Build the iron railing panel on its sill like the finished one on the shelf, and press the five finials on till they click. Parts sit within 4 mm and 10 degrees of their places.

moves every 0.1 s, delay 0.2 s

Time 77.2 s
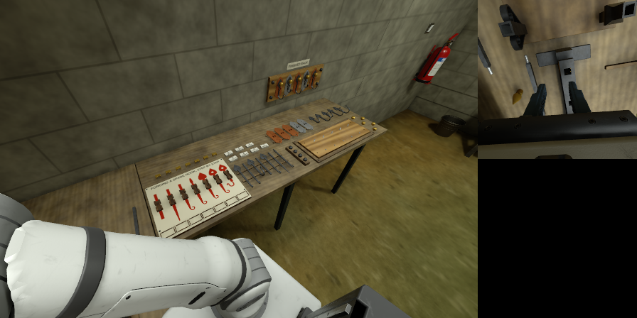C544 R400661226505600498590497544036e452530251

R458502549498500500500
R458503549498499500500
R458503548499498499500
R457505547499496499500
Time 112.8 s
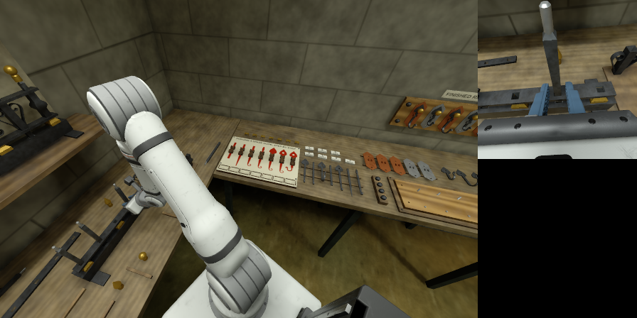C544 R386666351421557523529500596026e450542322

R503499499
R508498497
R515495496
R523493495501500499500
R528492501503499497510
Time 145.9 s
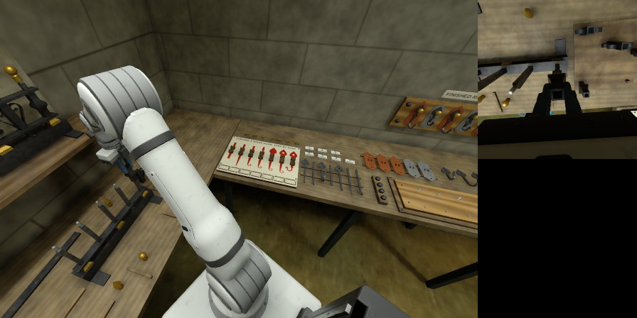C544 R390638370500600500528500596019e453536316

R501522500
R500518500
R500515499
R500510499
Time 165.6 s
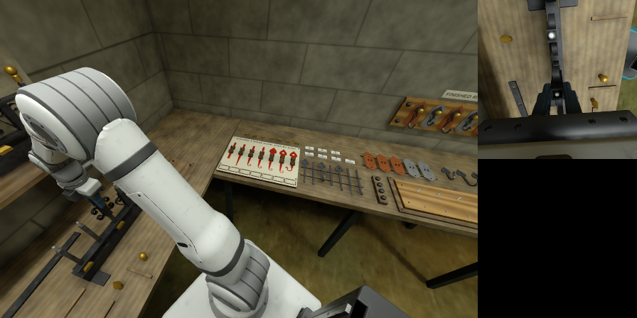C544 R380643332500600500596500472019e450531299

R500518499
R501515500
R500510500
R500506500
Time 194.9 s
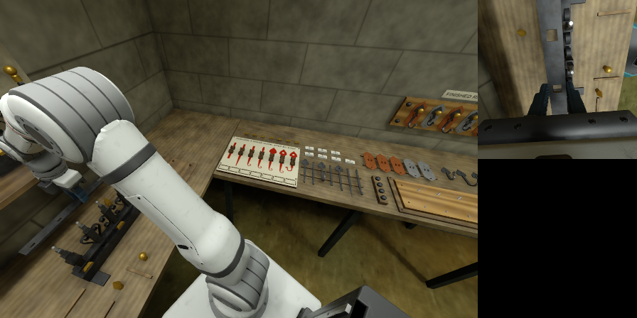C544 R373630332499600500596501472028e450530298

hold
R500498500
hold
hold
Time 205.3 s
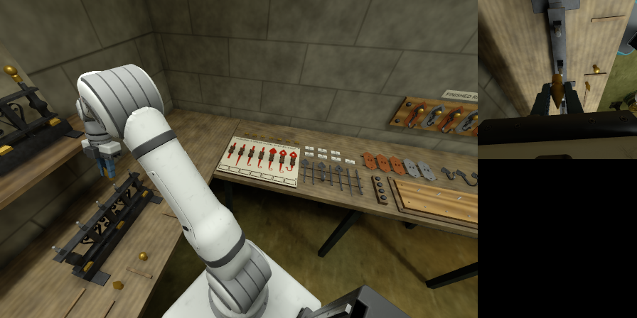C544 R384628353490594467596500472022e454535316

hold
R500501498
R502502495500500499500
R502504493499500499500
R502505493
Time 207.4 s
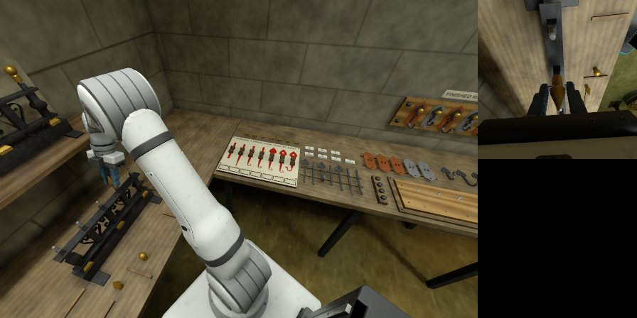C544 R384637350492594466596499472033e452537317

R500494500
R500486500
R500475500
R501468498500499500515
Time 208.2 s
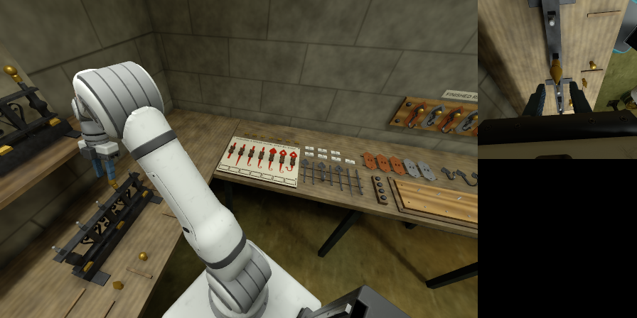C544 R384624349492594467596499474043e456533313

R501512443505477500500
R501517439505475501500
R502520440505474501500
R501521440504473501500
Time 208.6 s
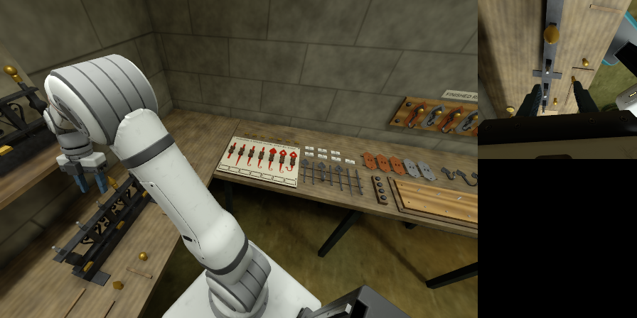C544 R385624330499596472600501500051e457528302

R498524441504474501500
R496526443504475502500
R493528444504476503500
R490530445504476503500
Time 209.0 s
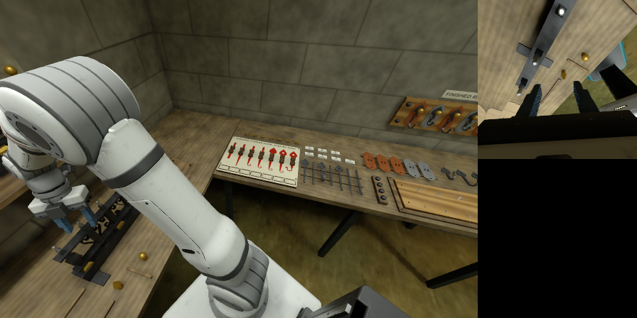C544 R385634304507598480592501538051e455526291

R486531445503477503500
R485532446503478504500
R485532447503478505500
R485533447503477505500
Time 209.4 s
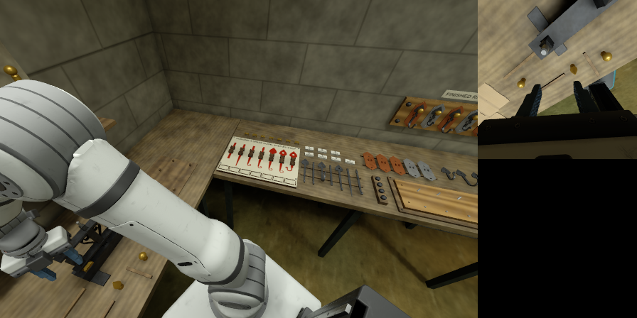C544 R381647280509599489573501569051e448529280

R484534448503478505500
R485535451503479505500
R489533460502483504500
R492530472502488503500
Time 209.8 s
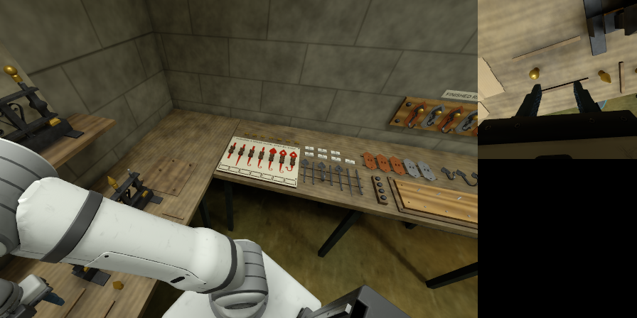C544 R375661257504600497546501589051e438536268

R495523486501493502500
R498516495
R500508500
R500502500
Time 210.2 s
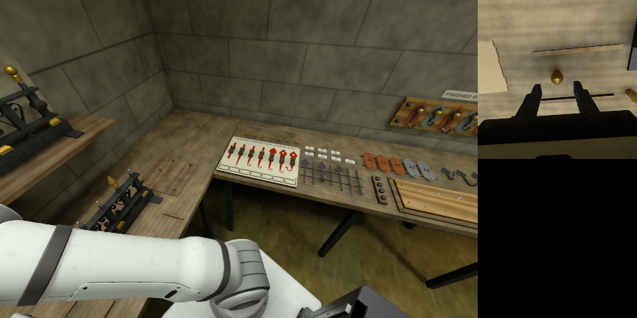C544 R372674244500600501527499596051e431544259

hold
hold
R501506501
R501513502
R501519502
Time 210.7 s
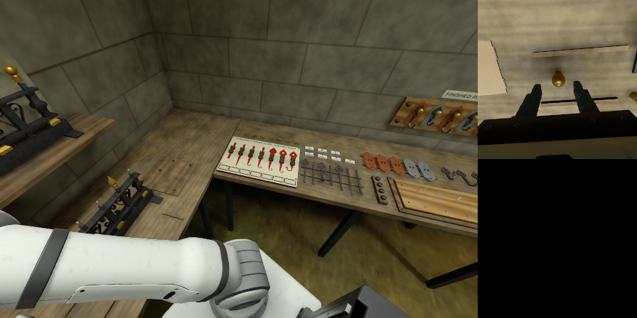C544 R371676244500600500527500596051e429545258

R500521501500500500483
R500517500
R500512500
hold
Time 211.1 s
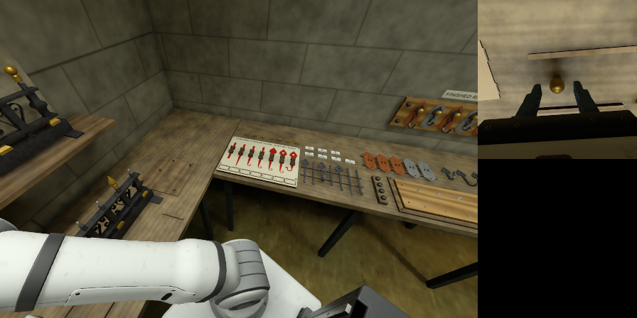C544 R372684245500600500527500596051e426550258

hold
R500500500
R500500500500500500466
hold
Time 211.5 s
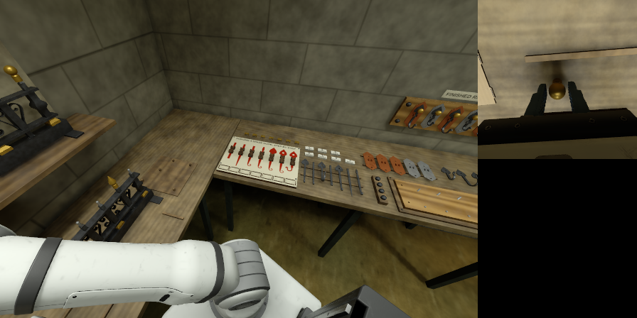C544 R372687245500600500527500596034e424552257

hold
hold
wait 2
R500494500
R500487500
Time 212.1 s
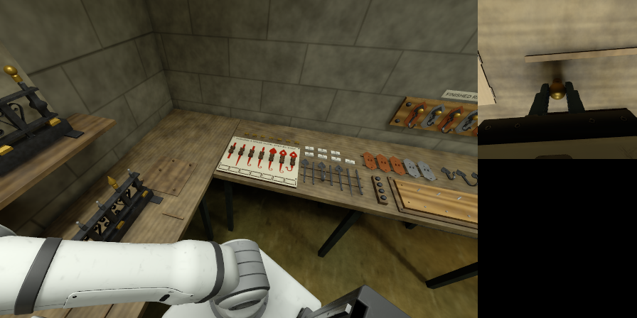C544 R372687245500600500527500596025e424552257

R500476503500501500500
R500466509500503499500
R499458519500506499500
R498453528500509499500
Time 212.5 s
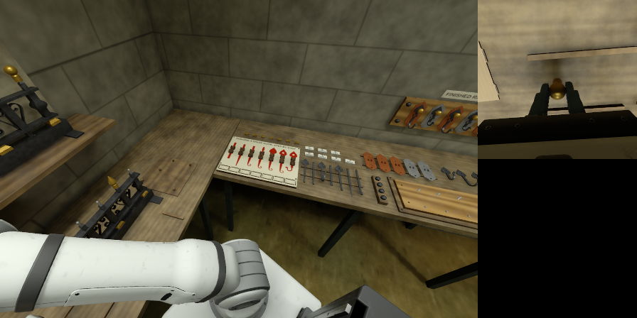C544 R372682245500600500528500596025e427548258

R497451535500512499500
R497450538500513499500
R497451539500513499500
R497451539500512500500
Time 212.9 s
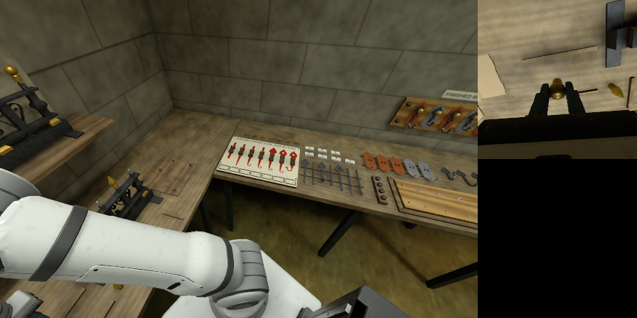C544 R371662256501600500540500592025e436538266

R497452540500512500500
R497453541500513500500
R497458542501513500500
R499464541501512501500
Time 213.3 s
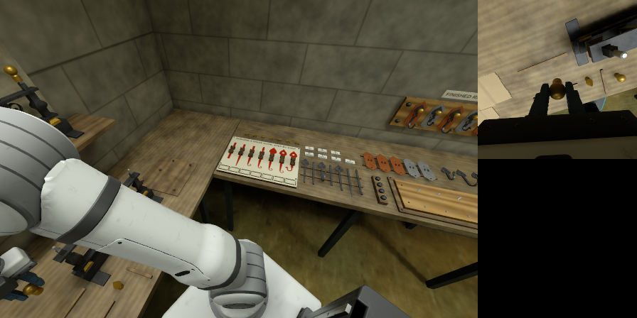C544 R369641273501600499556500583025e446530275

R500477536501510501500
R500490529501508500500
R500502518501505499500
R499507507
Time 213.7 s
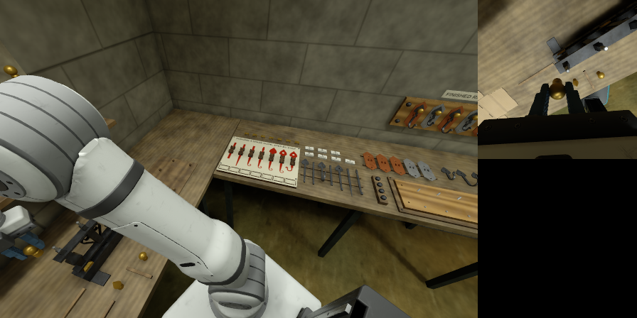C544 R368626290500600499570501572025e452527281

R500505502
hold
hold
hold
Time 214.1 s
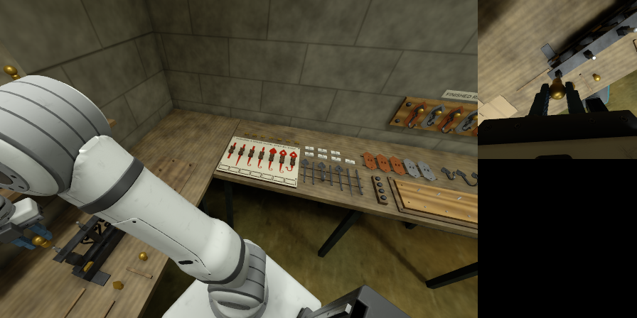C544 R368628295501600500573499568025e450528283

R503504498501500501500
R505508498
R504508499500500501500
R501507500
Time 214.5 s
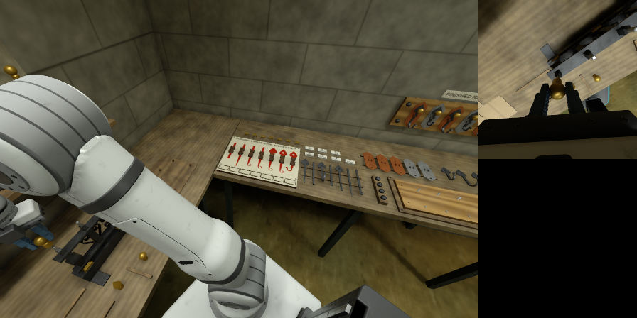C544 R369629295500600501573499568025e451527283

R500509500
R500510500
R500510500
R500510500
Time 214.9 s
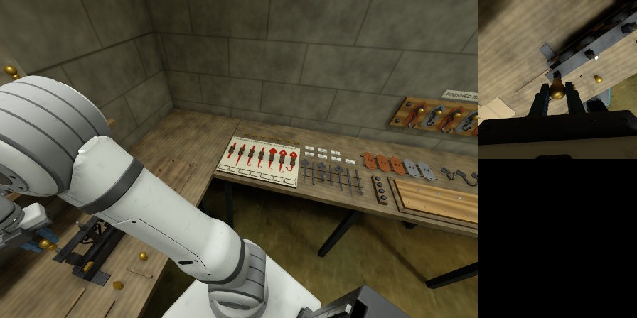C544 R369633295500600500573500568025e450528283

R500509500
R500506500
hold
hold
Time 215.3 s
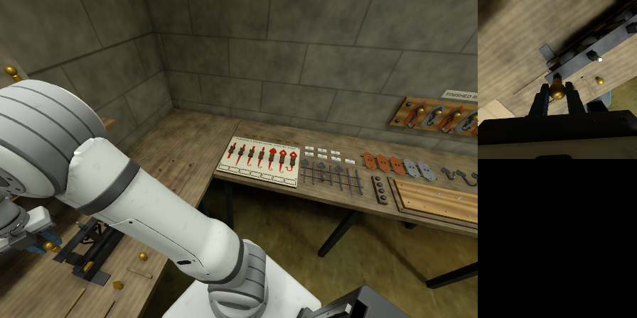C544 R369636295500600501573500568025e448529283

R500503500
R500502500500500500513
hold
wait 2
R501498500
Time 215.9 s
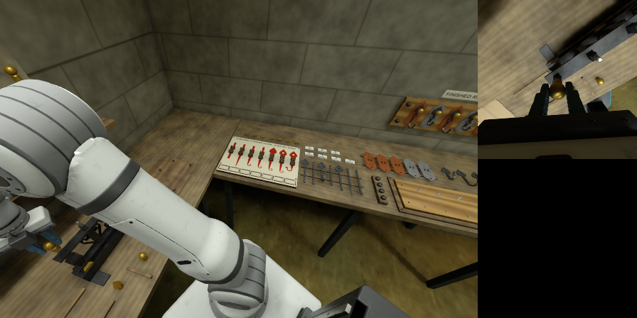C544 R369636295499600501573500568030e449529283

R501493500
R500488499
R499481499
R497476497501499500509
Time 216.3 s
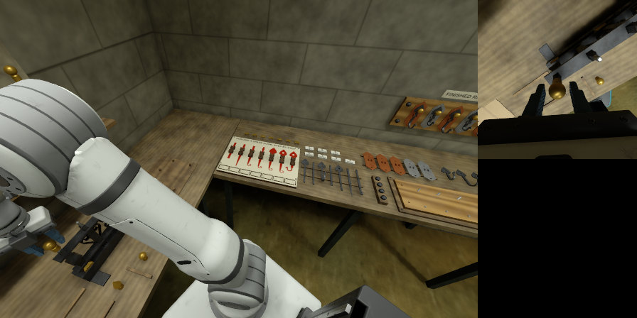C544 R369635295500600501573500568038e449528283

R491477488503496502500
R483483478505494503500
R473494466507492505500
R466504459508490506500
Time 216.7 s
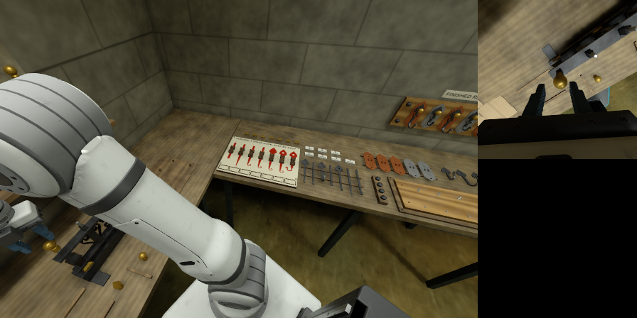C544 R367627293498600503571500570042e452527281

R463514454508489507500
R463520453507489508500
R464524454507489508500
R464526455507489509500
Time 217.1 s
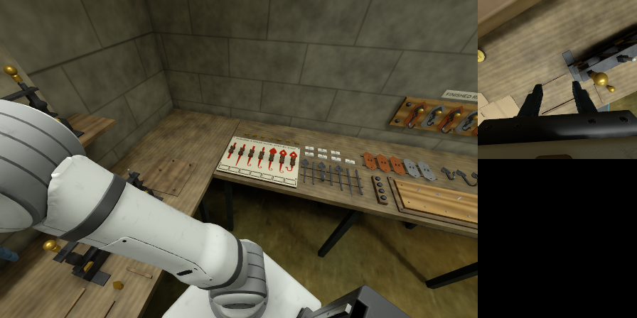C544 R354627276489599513561496579047e446530273

R464527454506489509500
R464527454506489509500
R463526455506490509500
R462526456505490510500
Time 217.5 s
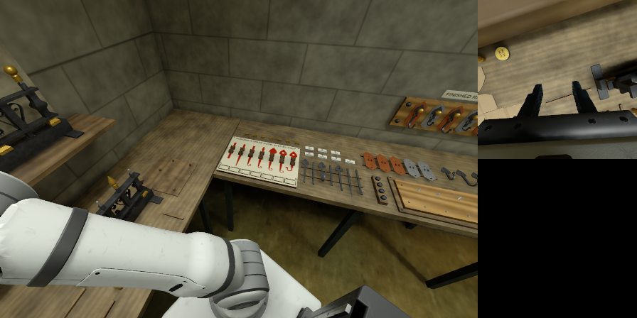C544 R339638256475595520548494588047e435539262

R460524456504491510500
R458523457503492511500
R456522458502494511500
R455522459501495512500
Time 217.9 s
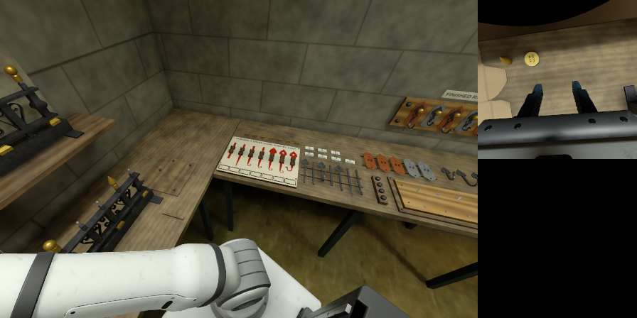C544 R323649237459589522535493593047e425553250

R456522462500496512500
R459523466499497512500
R467524476499498510500
R476523486499498507500
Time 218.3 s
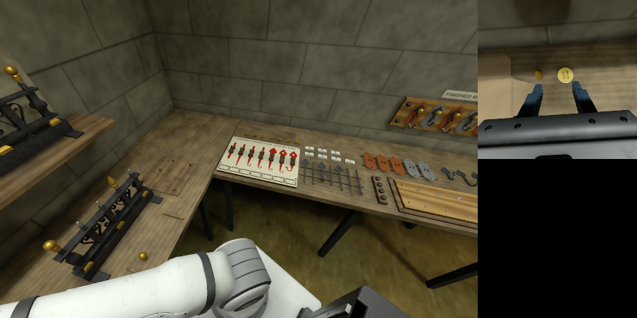C544 R305659219444580520529496596047e416573240

R485519495
R492514501
R497507502
hold
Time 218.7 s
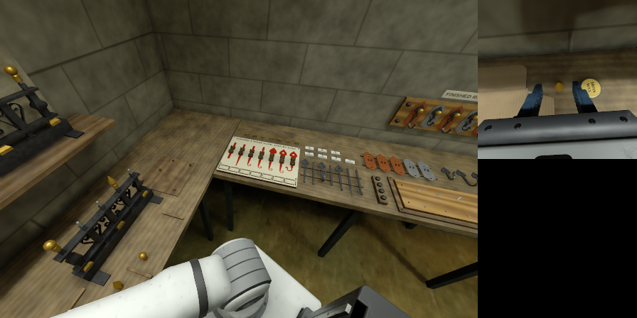C544 R294668211436575518527500596047e411591236

hold
hold
R498509502
R495518504
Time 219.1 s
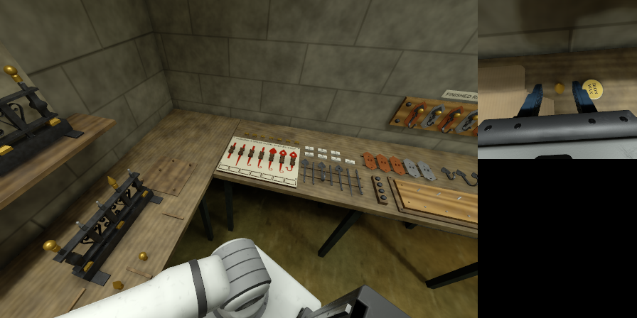C544 R293670211436574518527500596047e410593236

R492526504
R491526503
R492524502
R493520502500500500484
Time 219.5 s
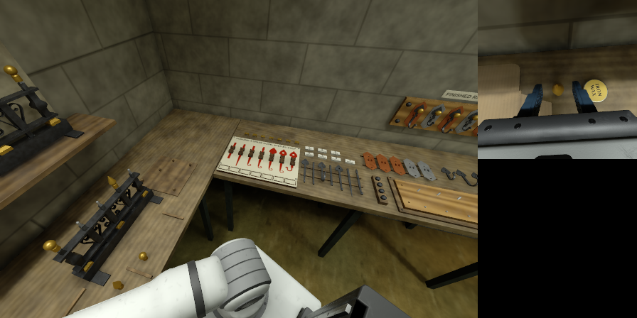C544 R291679213436575518527500596047e409600237

R495515501
R497509501
R499504501
hold
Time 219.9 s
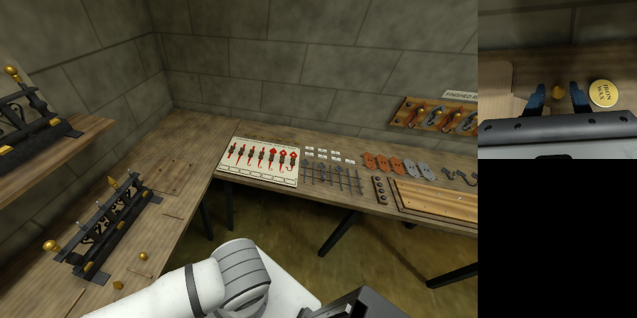C544 R288687213436575518527500596034e408614237

hold
R500500500500500500469
hold
hold
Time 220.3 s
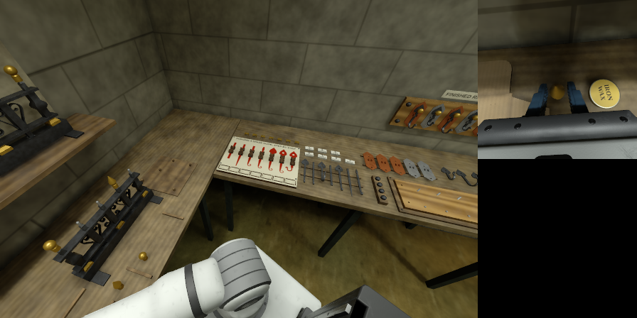C544 R288687214436575518527500596027e408616237

hold
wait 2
R500494500
R501487500
R503477503500501500500
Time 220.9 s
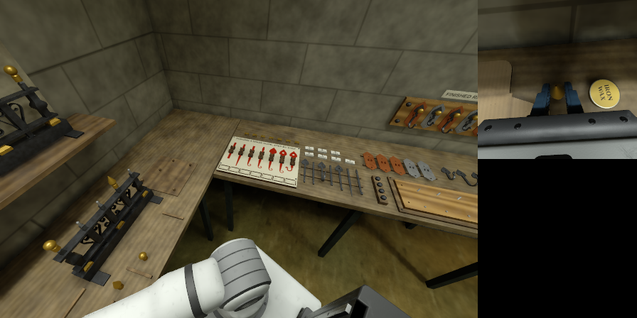C544 R288687213436575518527500596022e408616237

R506470507500503499500
R514469518501506496500
R524471530503508493500
R532472541503511493500
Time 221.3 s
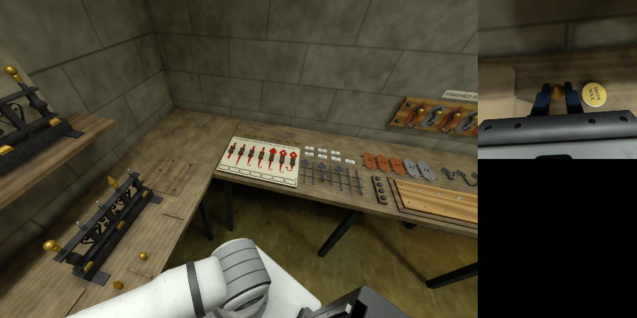C544 R290677216437575520530500595022e408605238

R538473546503513493500
R541474548503514494500
R541475549503515495500
R541476549503515495500
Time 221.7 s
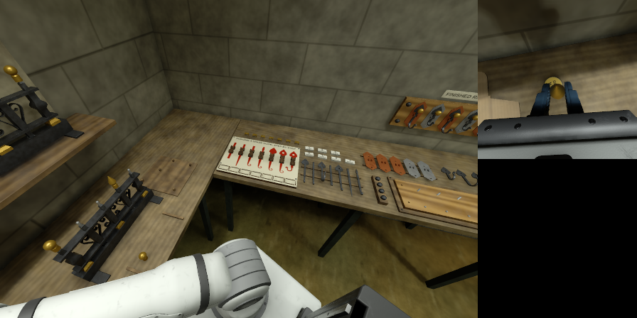C544 R304666233449580532544492589022e412581243

R541476549503515496500
R540476549503515498500
R540476549502516499500
R540475549502517499500
